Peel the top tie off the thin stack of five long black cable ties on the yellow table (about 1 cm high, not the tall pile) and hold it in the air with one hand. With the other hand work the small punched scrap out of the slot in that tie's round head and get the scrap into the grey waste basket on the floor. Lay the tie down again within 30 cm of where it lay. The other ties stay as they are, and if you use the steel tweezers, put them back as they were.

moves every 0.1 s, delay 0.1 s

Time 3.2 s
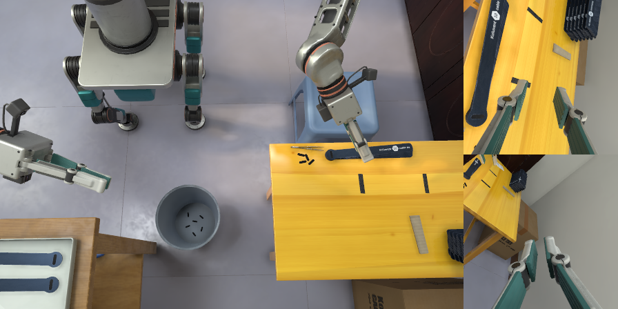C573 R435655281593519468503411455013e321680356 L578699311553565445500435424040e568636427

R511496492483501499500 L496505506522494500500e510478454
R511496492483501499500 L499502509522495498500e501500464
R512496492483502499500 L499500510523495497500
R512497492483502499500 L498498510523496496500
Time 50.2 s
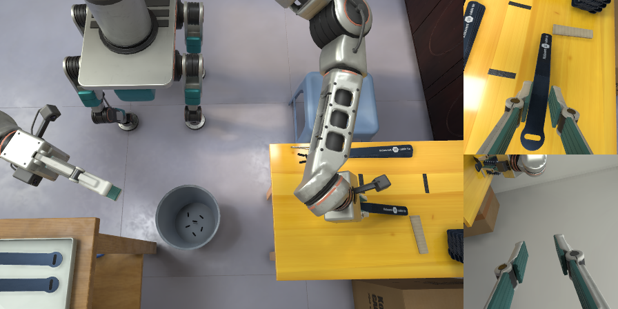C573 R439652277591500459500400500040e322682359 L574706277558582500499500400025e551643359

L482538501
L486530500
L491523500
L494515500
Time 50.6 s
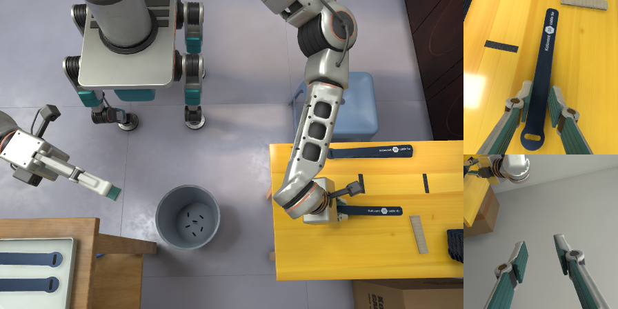C573 R439652277591500459500400500040e322682359 L567719277558582500499500400025e546649358

hold
hold
hold
hold
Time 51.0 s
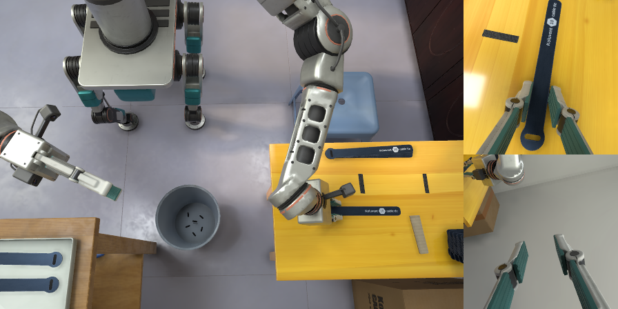C573 R439652277591500459500400500040e322682359 L566723277558582499499500400025e545650358

L500500500500500500517
hold
hold
hold
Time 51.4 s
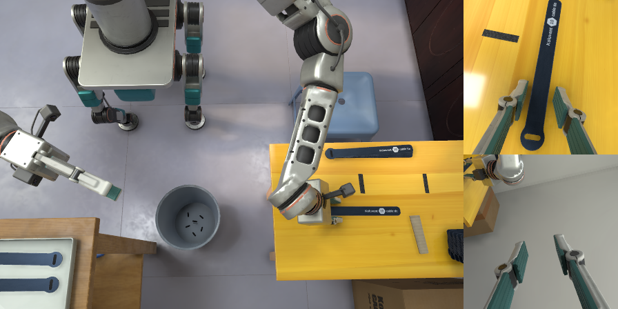C573 R439652277591500459500400500040e322682359 L566723277558582499499500400038e545650358

L499496500
L498489500500500499500
L496478500500500497500
L493467500500500495500
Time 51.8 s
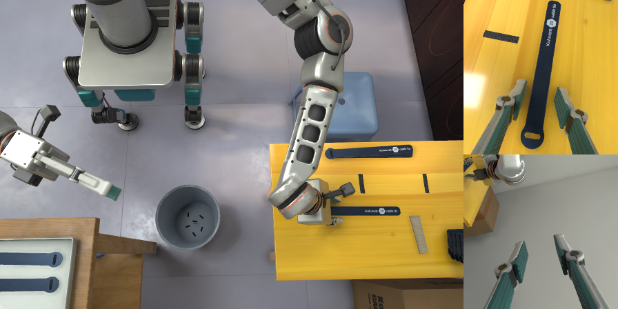C573 R439652277591500459500400500040e322682359 L565721277558581499499500400042e545650358

L489457500500500494500
L484450500500500493500e502489494
L482450500500500493500
L483458500500500494500
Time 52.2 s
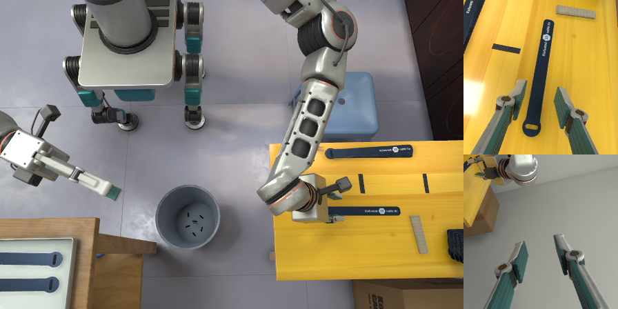C573 R439652277591500459500400500040e322682359 L562709277562578499499499400042e546648357

L488471500501500495500
L493484500
hold
hold
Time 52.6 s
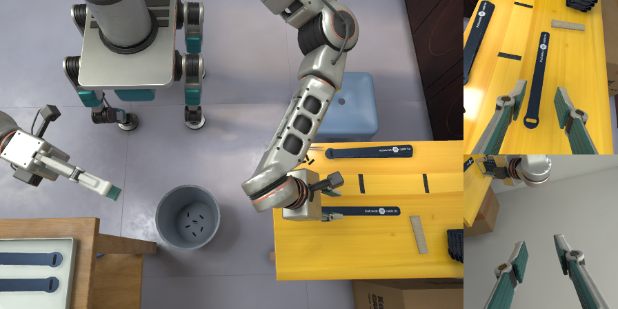C573 R439652277591500459500400500040e322682359 L557698277567574499498500400042e546646355

hold
hold
hold
hold
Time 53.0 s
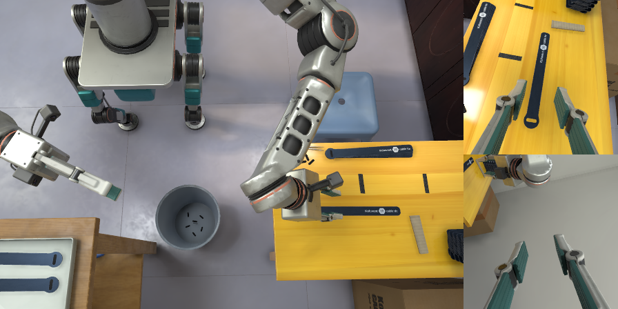C573 R439652277591500459500400500040e322682359 L557698277567574499499500400042e546646355

hold
hold
hold
hold
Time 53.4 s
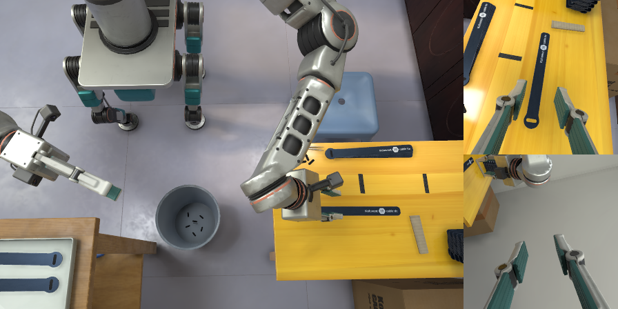C573 R439652277591500459500400500040e322682359 L557698277567574499499500400042e546646355

done
